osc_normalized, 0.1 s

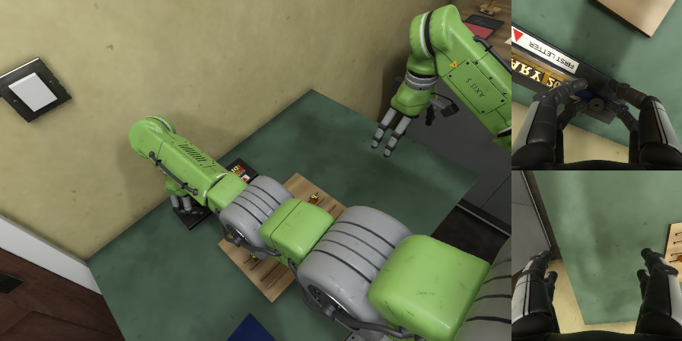R 421 -183 130, 0 0 -100, 0 100 0, 126, tips 18 -74 147, 18 74 147, -18 74 147, -18 -74 147. L 650 310 45, -7 -4 -100, -56 83 1, 29, tips 19 23 147, 18 -22 146, -18 -23 147, -18 23 146. Base. Camera 160 336 703, 56 -25 -79, -57 -81 -16

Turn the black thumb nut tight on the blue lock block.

[0.000, 0.000, 0.000, 0.000, 0.000, 0.000, -1.00, 0.000, 0.000, 0.000, 0.000, 0.000, 0.000, 0.000, 0.000, 0.000, 0.000, 0.000, 0.000, 0.000, 0.000, 0.000, 0.000, 0.000, 0.000, 0.55, 0.000, 0.000, 0.000, 0.000, 0.007, 0.000, 0.000, 0.009, 0.000, 0.000, -0.011, -0.002, 0.000, 0.000, 0.000]
